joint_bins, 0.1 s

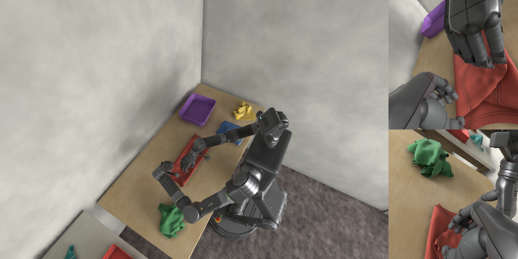R joints 37 0 -55 91 36 -74 -8, 389 147 86, 0 0 -100, 36 93 0, 30, tips 15 24 124, 21 69 125, 4 70 125, -12 70 122, -28 72 109. L joints 38 38 -35 79 79 -72 -55, 500 227 66, 0 0 -100, -33 94 0, 30, tips 15 -24 125, 21 -69 125, 4 -70 125, -12 -69 121, -27 -72 110. Torso joints 346. Base. Camera 39 674 1383, 30 -52 -80, -86 -51 0

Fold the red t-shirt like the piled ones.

136 125 118 116 136 140 129 81 128 128 128 128 128 128 128 128 128 128 128 128 128 128 128 130 125 127 122 129 126 122 81 128 128 128 128 128 128 128 128 128 128 128 128 128 128 128 129 128 128 128
